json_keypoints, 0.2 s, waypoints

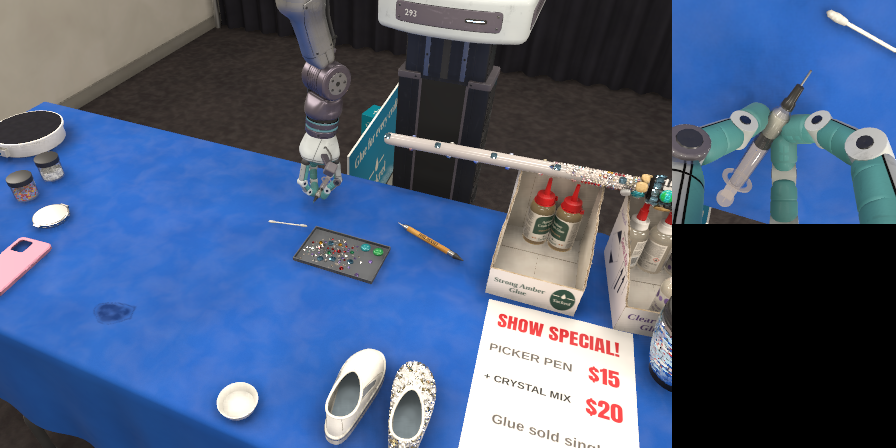R 323 -139 38, 13 -7 -99, 13 -99 8, 5, tips 0 -16 124, 5 3 118, -5 3 118. Camera 1089 259 670, -70 -32 -64, -41 91 -1
{"arm": {"points": [307.3, -131.0, 156.5, 321.0, -126.8, 36.7, 324.2, -151.5, 38.9], "thumb": [0.0, -15.8, 123.8], "index": [5.0, 2.9, 118.4], "middle": [-5.1, 3.0, 118.4]}}

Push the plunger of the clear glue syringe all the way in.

{"arm": {"points": [330.5, -119.5, 182.5, 357.4, -117.8, 64.6, 361.6, -146.7, 68.9], "thumb": [0.0, 9.2, 109.3], "index": [-11.4, -6.7, 104.0], "middle": [10.9, -6.5, 104.9]}}
